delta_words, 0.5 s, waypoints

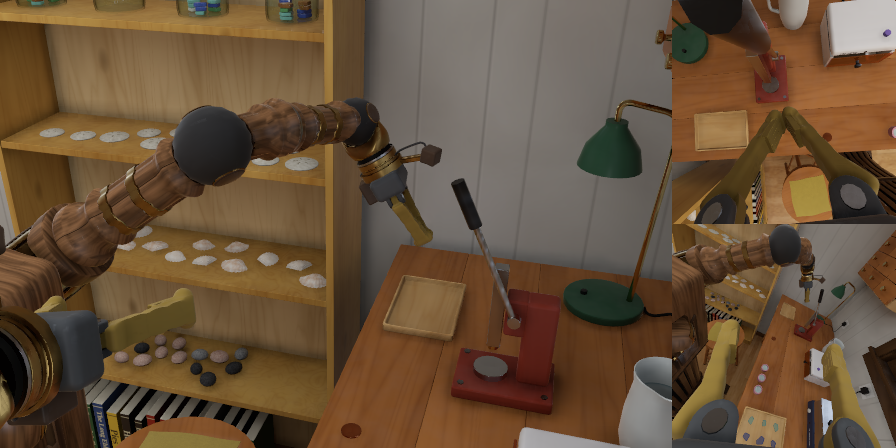R -176 328 488, 24 32 91, 96 -18 -19, 100. L 135 539 1022, 51 85 -15, -14 -9 -99, 0. Camera 1703, 0 45 89, 100 0 0

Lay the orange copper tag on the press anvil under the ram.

R right 0 tipaway 0 L left 62 down 89 near 48 tipnear 23 ccw 29 tipright 1
